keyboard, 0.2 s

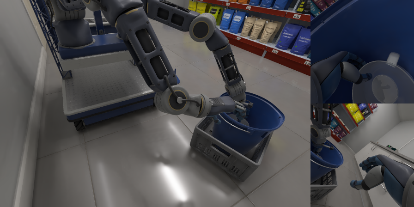R 238 331 334, 56 82 8, 82 -57 11, 45, tips 12 10 104, 18 68 105, 3 68 105, -11 69 102. L 496 589 572, -2 93 -37, -87 -20 -46, 25, tips 13 -21 105, 18 -57 106, 4 -58 105, -11 -58 102. Camera 735, 2 65 76, 100 -3 0

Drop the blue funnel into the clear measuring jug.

L> r20 w2
